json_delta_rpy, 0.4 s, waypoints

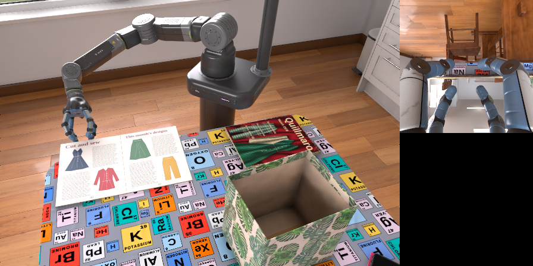R 548 -289 8, 59 58 -56, -22 78 59, 58, tips 0 -37 146, 36 0 146, 0 37 146, -37 0 146. Camera 1099 506 817, -65 -35 -67, -48 88 0

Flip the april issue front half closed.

{"arm": {"position": {"x": 21.1, "y": 37.3, "z": -2.4}, "rotation": {"roll": 0.0, "pitch": 0.0, "yaw": -1.5}, "thumb": {"thumb_x": 0.0, "thumb_y": -0.2, "thumb_z": -0.8}, "index": {"index_x": 0.7, "index_y": 0.0, "index_z": -0.6}, "middle": {"middle_x": 0.0, "middle_y": -0.1, "middle_z": 0.1}, "ring": {"ring_x": -0.4, "ring_y": 0.0, "ring_z": 0.1}}}
